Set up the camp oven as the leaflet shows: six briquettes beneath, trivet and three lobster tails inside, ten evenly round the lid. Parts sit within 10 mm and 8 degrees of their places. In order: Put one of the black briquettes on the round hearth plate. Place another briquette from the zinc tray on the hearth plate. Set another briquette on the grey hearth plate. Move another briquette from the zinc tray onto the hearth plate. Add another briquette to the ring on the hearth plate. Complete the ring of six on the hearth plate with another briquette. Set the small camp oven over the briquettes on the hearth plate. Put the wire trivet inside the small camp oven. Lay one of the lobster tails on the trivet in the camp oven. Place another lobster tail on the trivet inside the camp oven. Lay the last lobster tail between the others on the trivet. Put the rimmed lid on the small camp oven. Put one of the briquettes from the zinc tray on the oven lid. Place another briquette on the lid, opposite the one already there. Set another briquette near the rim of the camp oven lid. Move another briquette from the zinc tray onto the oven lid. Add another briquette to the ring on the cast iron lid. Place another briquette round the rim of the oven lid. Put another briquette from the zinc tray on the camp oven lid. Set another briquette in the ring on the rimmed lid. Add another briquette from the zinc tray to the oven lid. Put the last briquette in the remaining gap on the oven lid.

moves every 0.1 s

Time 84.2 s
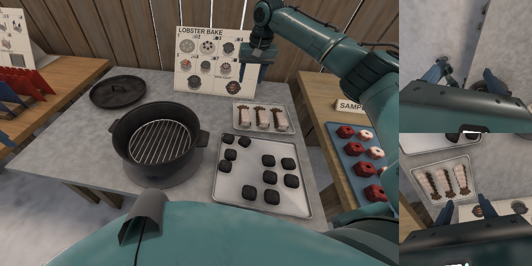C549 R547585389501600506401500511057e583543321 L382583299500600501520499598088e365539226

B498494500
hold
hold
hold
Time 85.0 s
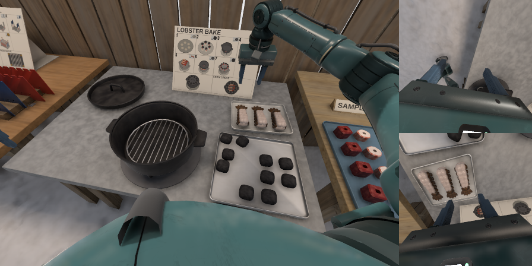C549 R547588389501600506401500511057e583543321 L382583299500600501520499598088e365539226

R501534499
R502542500
R502544500
R501542500
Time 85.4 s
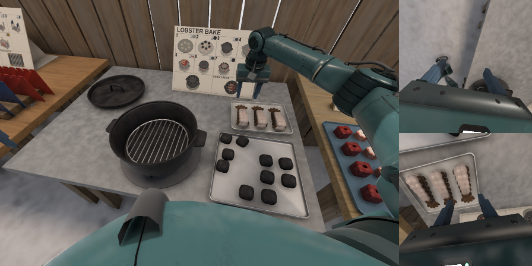C549 R548605389501600506401500511057e584550320 L382583299500600501520499598088e365539226

R501533499501500500500
R500523499
R500511500
hold
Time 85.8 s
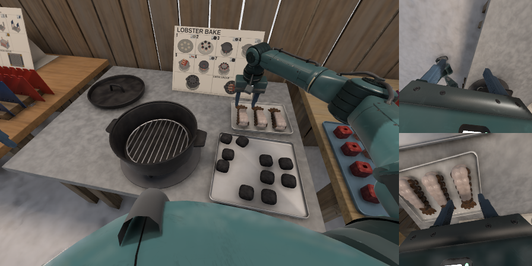C549 R548613389501600507401500511057e583555319 L382583299500600501520499598088e365539226

R500500500
hold
R500502500
R500510499
R501520497500501500500
